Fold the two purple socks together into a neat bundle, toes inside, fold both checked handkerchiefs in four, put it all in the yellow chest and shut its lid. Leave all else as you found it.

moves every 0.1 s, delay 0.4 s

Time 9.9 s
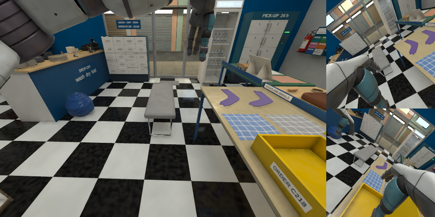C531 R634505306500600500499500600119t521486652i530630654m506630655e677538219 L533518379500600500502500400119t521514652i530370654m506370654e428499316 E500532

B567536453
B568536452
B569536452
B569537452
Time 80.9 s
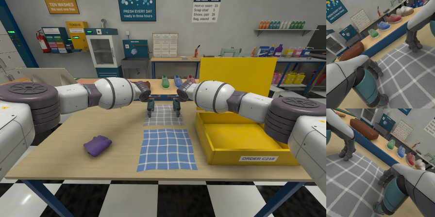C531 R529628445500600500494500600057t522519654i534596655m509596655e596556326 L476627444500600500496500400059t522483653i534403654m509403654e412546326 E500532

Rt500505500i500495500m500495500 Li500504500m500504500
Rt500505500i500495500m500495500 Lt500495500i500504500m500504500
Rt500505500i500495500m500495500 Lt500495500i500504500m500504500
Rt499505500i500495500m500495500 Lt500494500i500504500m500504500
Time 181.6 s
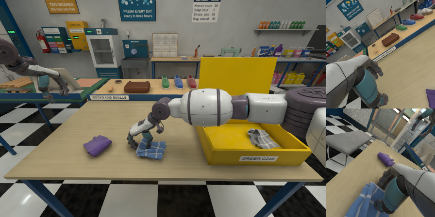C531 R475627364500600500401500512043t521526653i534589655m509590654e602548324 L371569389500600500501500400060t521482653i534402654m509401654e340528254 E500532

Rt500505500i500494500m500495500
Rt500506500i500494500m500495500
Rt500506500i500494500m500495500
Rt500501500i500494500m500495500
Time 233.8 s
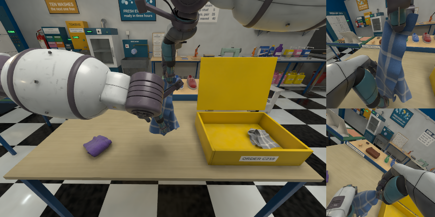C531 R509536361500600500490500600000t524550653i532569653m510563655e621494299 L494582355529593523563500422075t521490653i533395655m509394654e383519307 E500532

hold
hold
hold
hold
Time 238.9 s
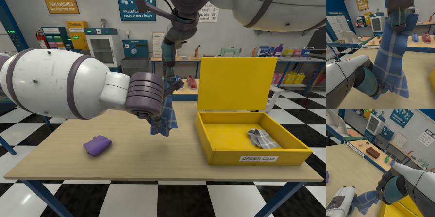C531 R509536361500600500490500600000t524550653i532569653m510563655e621494299 L494582355529593523563500422000t521454654i534438655m509435655e383519307 E500532

Lt503473490m498513494
hold
Lm499512493
hold
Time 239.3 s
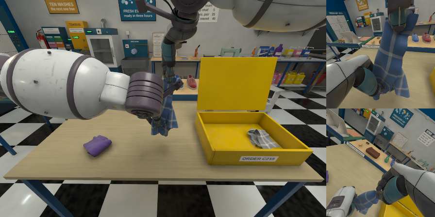C531 R509536361500600500490500600000t524550653i532569653m510563655e621494299 L494582355529593523563500422000t521453654i534438655m509436655e383519307 E500532

hold
hold
hold
hold
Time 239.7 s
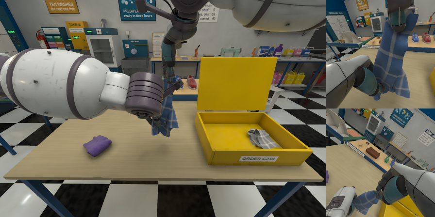C531 R509536361500600500490500600000t524550653i532569653m510563655e621494299 L494582355529593523563500422000t521453654i535439654m509436655e383519307 E500532

hold
hold
hold
hold
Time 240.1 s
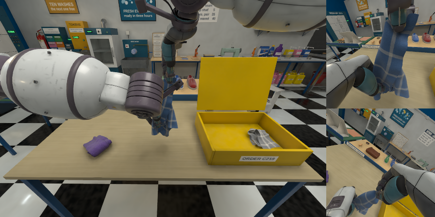C531 R509536361500600500490500600000t524550653i532569653m510563655e621494299 L494582355529593523563500422000t521453654i535439654m509436655e383519307 E500532

hold
hold
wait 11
R504501506500501500500 L495497509500506502500
R508502512500502500500 L490495519499513505500
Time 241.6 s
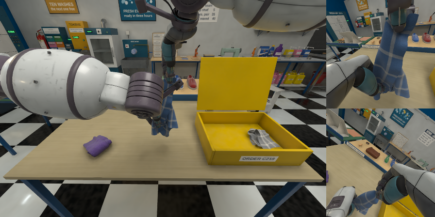C531 R509536361500600500490500600000t524550653i532569653m510563655e621494299 L494582355529593523563500422000t521453654i535439654m509436655e383519307 E500532

R512504517500502500500 L485493528499517507500
R514506520500502500500 L483491532499517507500
R517508522500503500500 L482488534499517506500e484496485
R518510523500503500500 L482485535499517506500e486494486
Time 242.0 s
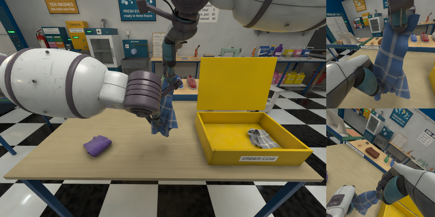C531 R510537363500600500492500600000t524550653i532569653m510563655e621494300 L492581358528594520556502417000t521453654i535439654m509436655e380519305 E500532

R517513522500502500500 L482483535499517506500
R515515522500502500500e504508501 L484481534499517506500
R513517522501502500500 L486479534500517506500
R511518522501503500500 L487478534500517506500
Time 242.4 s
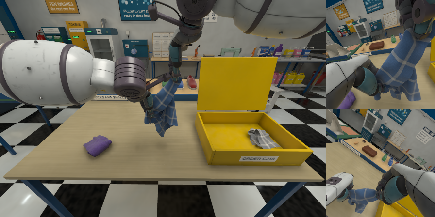C531 R516539371500600500495500600000t524550653i532569653m510563655e623497300 L486578369523596513536504407000t521452654i535439654m509436655e375518301 E500532

R509519522 L489478533500516507500
R506518523501502500500 L492478533499516507500
R504518522500503500500e494507508 L494478533499517506500e511491506
R502516520e493504507 L496480531499517506500e513493508
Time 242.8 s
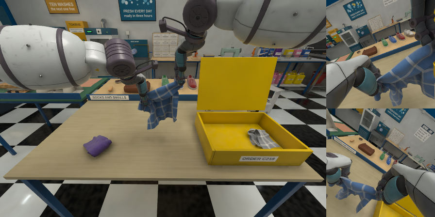C531 R522546380500600499498501600000t524550653i532569653m510563655e625501301 L479570383516598506512504401000t521452654i535439654m509436655e372515297 E500532

R501511516501502500500 L497483525500516506500e513496509
R501508512501502500500t500523491 L499487519500515506500e512499509
R501505506 L500492511500510504500e507499505
R501502502
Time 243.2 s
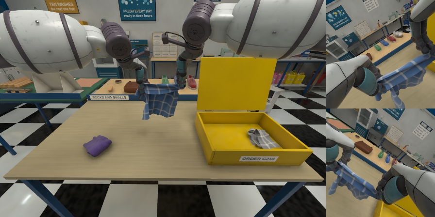C531 R524553389500600499502501600000t524550653i532569653m510563655e624505303 L475561396507600501488502401000t521452654i535439655m509436655e375513299 E500532

hold
hold
hold
hold
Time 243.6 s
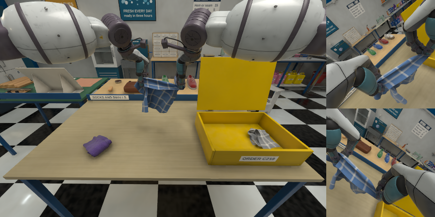C531 R524556393500600499504501600000t524551653i532569653m510563655e622506305 L475556403500600499470499405000t521452654i535439655m509436655e380511303 E500532

hold
hold
hold
hold
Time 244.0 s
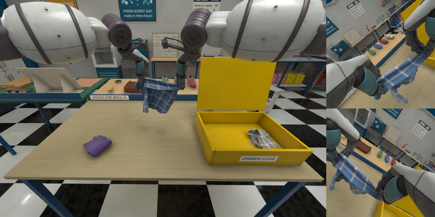C531 R525556393500600500504500600000t524551653i532569653m510563655e622506305 L475556403500600500471500404000t521452654i535439655m509436655e381511303 E500532

hold
hold
hold
hold
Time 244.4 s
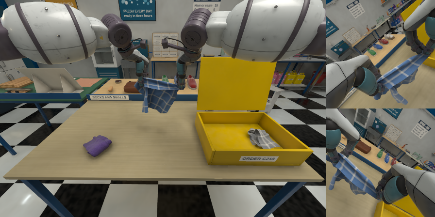C531 R525556393500600500504500600000t524551653i532569653m510563655e622506305 L475556403500600500471500404000t521452654i535439655m509436655e380511303 E500532

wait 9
R499508490 L499507490
R499517479 L498516479
R499524470 L497524470
R499526465e513507493 L497526465
R499530464e511508494 L497530463
R499533466e510509495 L497532466
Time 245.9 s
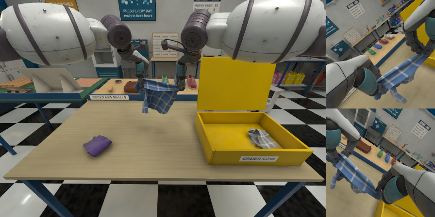C531 R524558391500600500504500600000t524551653i532569653m510563655e622507305 L475558400500600500471500404000t521452654i535439655m509436655e380512302 E500532

R499539475e508515499 L498538475
R499542487e503516503 L499542487
R500545504e498520508 L499546503
R500544517e494521511 L499544516
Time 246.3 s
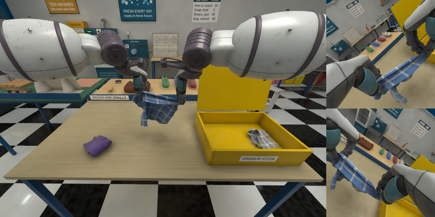C531 R524570377500600501504499600000t524551653i532569653m510563655e628510303 L474570387500600501471500404000t521452654i535439655m509436655e372516297 E500532

R500541526e492520512 L500541526
R501539530e489519513 L500539530
R500535532 L500535532
R500533534 L500534533
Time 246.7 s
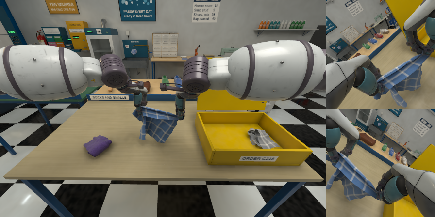C531 R523587374500600500504500600000t524551653i532569653m510563655e630517304 L473587383500600500471500404000t521452654i535439655m509436655e368523296 E500532

R500533536 L499533536
R500531538e484516514 L499532538e519514516
R500529540e481513514 L500529540
R500526541 L500526540
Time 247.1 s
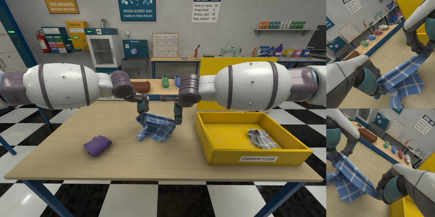C531 R523603385500600499504501600000t524551653i532569653m510563655e625525309 L473603395500600499471499404000t521452654i535439655m509436655e373530302 E500532

R500522541 L500523541
R500518541 L500520540
R500514535e481510511 L500515534
R500510526t500522491i500495498 L499511526t503474490m499512494
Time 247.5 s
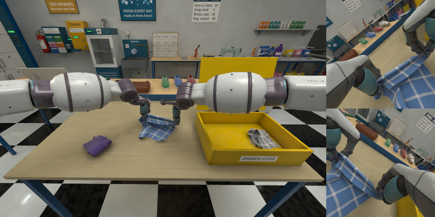C531 R523615401500600499504501600000t524551653i532569653m510563655e618532314 L473615410500600499470499404000t521452654i535439655m509436655e381536309 E500532

R500503514t499512495i500500499m498496496 L499504515t502484494i497503499m500504497
R500501505t498492499i501511501m499514499 Lt501504498i501487501m500488499
Rt497478501i501517502m500520500 L500498500t500519500i500478501m500476501
Rt497474501i501516502m499518499 Lt500523500i500475499m499478500
